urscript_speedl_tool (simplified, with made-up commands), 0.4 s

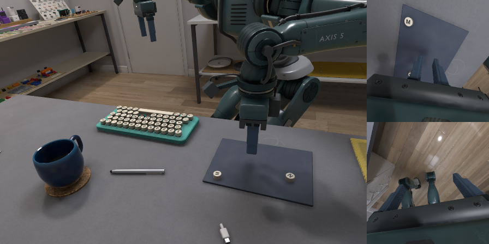R -157 198 983, 0 100 0, -41 0 91, 110. L 113 326 421, -1 100 1, 29 -1 96, 23. Base. Camera 385, -5 52 85, 99 10 0

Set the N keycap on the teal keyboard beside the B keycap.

right: speedl(in_tool([0.000, 0.000, 0.000, 0.00, 0.00, 0.00]), a=5)
right: rq_move(0)
left: speedl(in_tool([-0.148, -0.071, 0.031, 0.00, 0.00, -0.04]), a=5)
left: rq_move(202)
set_base([0.000, 0.000, 0.000])
